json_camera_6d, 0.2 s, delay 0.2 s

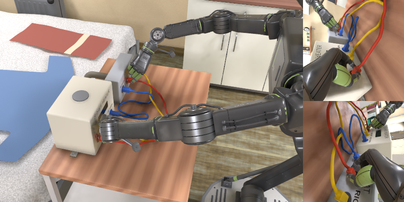R -83 -101 1484, -53 58 63, -18 65 -74, 4, tips 19 35 123, 16 62 125, 7 45 62, -10 43 56, -22 42 51. L -173 135 1216, -48 53 70, -32 64 -70, 4, tips 19 -33 123, 16 -61 125, 7 -45 63, -10 -43 56, -22 -42 51. Base. Camera 1809, 0 -75 -66
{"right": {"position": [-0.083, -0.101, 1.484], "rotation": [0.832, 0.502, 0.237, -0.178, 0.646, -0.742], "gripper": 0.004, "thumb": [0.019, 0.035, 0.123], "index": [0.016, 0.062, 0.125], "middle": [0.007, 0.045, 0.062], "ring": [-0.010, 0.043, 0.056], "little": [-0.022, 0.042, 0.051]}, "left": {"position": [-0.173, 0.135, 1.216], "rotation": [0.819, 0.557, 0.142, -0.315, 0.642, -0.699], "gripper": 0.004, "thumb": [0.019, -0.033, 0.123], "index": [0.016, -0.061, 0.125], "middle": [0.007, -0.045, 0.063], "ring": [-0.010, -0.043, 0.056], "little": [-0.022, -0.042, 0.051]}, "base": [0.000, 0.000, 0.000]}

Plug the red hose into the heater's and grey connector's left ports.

{"right": {"position": [-0.090, -0.103, 1.489], "rotation": [0.824, 0.519, 0.229, -0.203, 0.647, -0.735], "gripper": 0.000, "thumb": [0.020, 0.068, 0.107], "index": [0.022, 0.028, 0.108], "middle": [0.007, 0.044, 0.063], "ring": [-0.011, 0.043, 0.056], "little": [-0.021, 0.041, 0.052]}, "left": {"position": [-0.183, 0.137, 1.215], "rotation": [0.817, 0.552, 0.168, -0.289, 0.644, -0.709], "gripper": 0.000, "thumb": [0.021, -0.066, 0.107], "index": [0.023, -0.026, 0.106], "middle": [0.007, -0.044, 0.063], "ring": [-0.011, -0.043, 0.056], "little": [-0.021, -0.042, 0.051]}, "base": [0.001, 0.000, 0.000]}
